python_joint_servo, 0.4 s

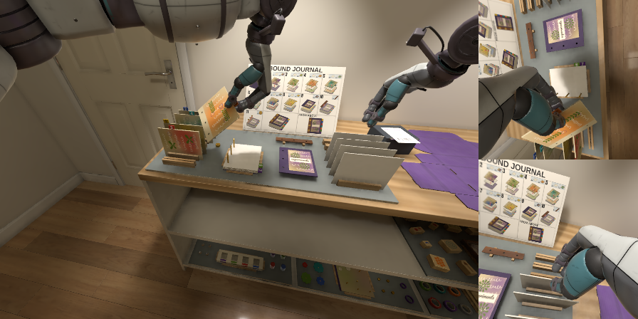R joints 114 55 -56 100 -110 84 -123, 827 -284 185, -3 29 -96, 98 -20 -9, 12, tips 21 42 153, 30 74 155, 6 74 154. L joints 150 28 -98 89 95 -101 -2, 755 126 228, -17 71 -68, -50 53 68, 0, tips 22 -48 153, 30 -67 154, 6 -66 154. Torso joints 272. Base. Camera 265 16 414, 78 15 -61, 18 -98 0
right.servo_j([1.997, 0.966, -0.971, 1.751, -1.924, 1.469, -2.151])
right.gripper.move(0.012)
right.move_thumb(0.021, 0.042, 0.153)
right.move_index(0.030, 0.074, 0.155)
right.move_middle(0.006, 0.074, 0.154)
left.servo_j([2.616, 0.491, -1.718, 1.558, 1.657, -1.756, -0.041])
left.gripper.move(0.000)
left.move_thumb(0.022, -0.048, 0.153)
left.move_index(0.030, -0.067, 0.154)
left.move_middle(0.006, -0.066, 0.154)
torso.move(0.272)
base.move(0.000, 0.000, 0.000)

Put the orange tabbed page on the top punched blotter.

right.servo_j([1.945, 1.045, -0.969, 1.758, -1.941, 1.309, -2.442])
left.servo_j([2.520, 0.234, -1.856, 1.388, 1.663, -1.844, -0.351])
left.move_thumb(0.023, -0.059, 0.149)
left.move_index(0.029, -0.062, 0.152)
left.move_middle(0.006, -0.062, 0.152)
